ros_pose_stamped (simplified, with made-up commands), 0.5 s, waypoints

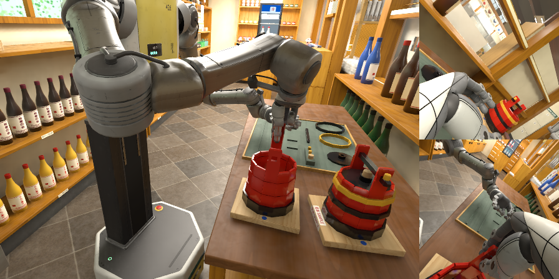R 566 -97 996, 1 0 -100, -11 99 0, 2, tips 17 40 134, 26 58 136, 7 58 135, -11 47 60. L 554 143 951, 20 -98 0, -98 -20 0, 42, tips 14 -22 134, 26 -80 136, 7 -80 136, -11 -43 71. Base. Camera 642 -735 1267, -36 83 -43, 91 42 4
right_pose: {position: {x: 0.5660, y: -0.0968, z: 0.9965}, orientation: {x: -0.054, y: 0.999, z: 0.001, w: 0.004}}
right_gripper: {position: 0.0019}
right_thumb: {thumb_x: 0.0168, thumb_y: 0.0400, thumb_z: 0.1345}
right_index: {index_x: 0.0260, index_y: 0.0579, index_z: 0.1357}
right_middle: {middle_x: 0.0072, middle_y: 0.0584, middle_z: 0.1352}
right_ring: {ring_x: -0.0109, ring_y: 0.0469, ring_z: 0.0602}
left_pose: {position: {x: 0.5542, y: 0.1433, z: 0.9508}, orientation: {x: 0.549, y: -0.445, z: 0.549, w: 0.446}}
left_gripper: {position: 0.0419}
left_thumb: {thumb_x: 0.0139, thumb_y: -0.0219, thumb_z: 0.1340}
left_index: {index_x: 0.0258, index_y: -0.0800, index_z: 0.1358}
left_middle: {middle_x: 0.0068, middle_y: -0.0800, middle_z: 0.1357}
left_ring: {ring_x: -0.0108, ring_y: -0.0433, ring_z: 0.0711}
base: {forward: 0.0000, left: 0.0000, turn_left: 0.000}

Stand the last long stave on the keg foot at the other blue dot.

right_pose: {position: {x: 0.5660, y: -0.0973, z: 0.9753}, orientation: {x: -0.054, y: 0.999, z: 0.001, w: 0.004}}
right_gripper: {position: 0.0000}
right_thumb: {thumb_x: 0.0178, thumb_y: 0.0568, thumb_z: 0.1291}
right_index: {index_x: 0.0236, index_y: 0.0482, index_z: 0.1320}
right_middle: {middle_x: 0.0064, middle_y: 0.0507, middle_z: 0.1317}
right_ring: {ring_x: -0.0109, ring_y: 0.0470, ring_z: 0.0603}
left_pose: {position: {x: 0.5544, y: 0.1432, z: 0.9508}, orientation: {x: 0.549, y: -0.445, z: 0.549, w: 0.447}}
left_thumb: {thumb_x: 0.0135, thumb_y: -0.0214, thumb_z: 0.1340}
left_middle: {middle_x: 0.0067, middle_y: -0.0803, middle_z: 0.1357}
left_ring: {ring_x: -0.0113, ring_y: -0.0435, ring_z: 0.0709}
